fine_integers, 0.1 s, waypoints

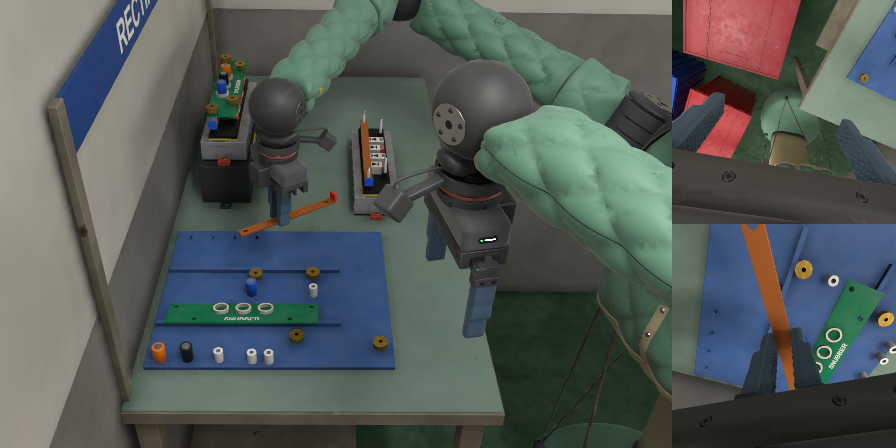R 733 -247 144, 1 0 -100, -37 93 -1, 15. L 607 209 368, 0 0 -100, 0 -100 0, 110. Base. Camera 853 728 876, -17 -77 -61, -98 21 2
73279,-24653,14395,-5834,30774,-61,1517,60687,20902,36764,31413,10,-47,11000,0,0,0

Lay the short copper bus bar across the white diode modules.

65085,-33595,14425,-10655,29542,-41,31,60581,20871,36769,31419,11,-23,11000,17,31,0
